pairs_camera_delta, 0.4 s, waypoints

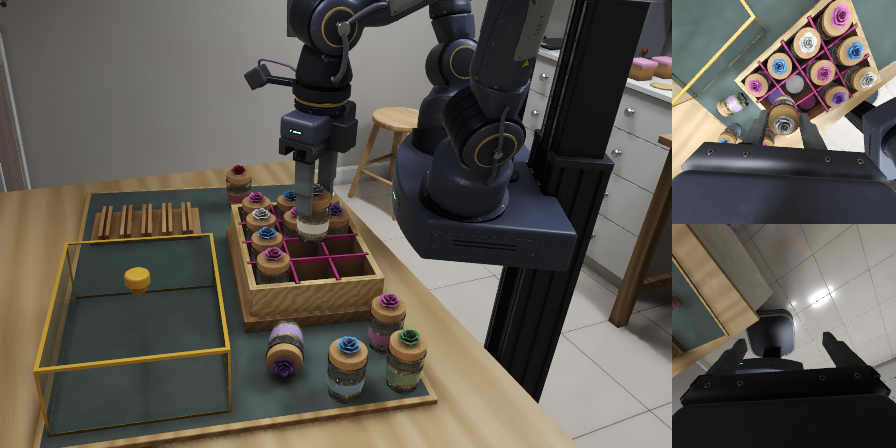R -86 -421 1286, -7 87 48, 6 -48 87, 110. L -28 -35 791, -7 87 48, 47 -40 79, 44. Base. Camera 1384, 7 -87 -48

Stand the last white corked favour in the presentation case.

R: position x=+0 y=+0 z=+0 rotation rx=-0.1 ry=-0.1 rz=+0.1 | L: position x=-10 y=-3 z=+35 rotation rx=+0.0 ry=+2.5 rz=+1.4 grip=-10 | base forward=+0 left=+0 turn_left=+0.0
